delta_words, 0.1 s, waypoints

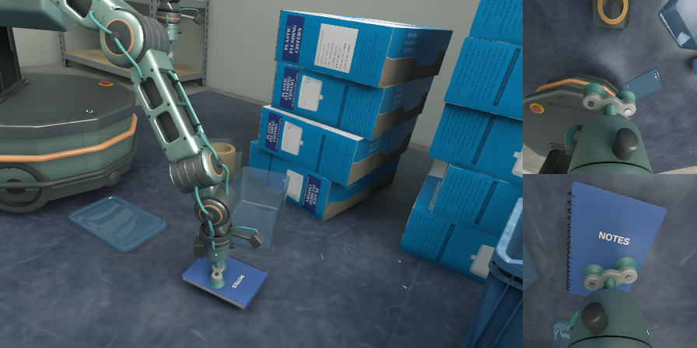R -32 556 599, 7 100 7, 2 7 -100, 0. L -250 202 1075, 0 100 0, 23 0 -97, 40. Camera 591, 5 45 89, 99 -11 0

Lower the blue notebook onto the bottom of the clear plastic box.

R right 1 up 39 away 1 tipaway 0 L right 0
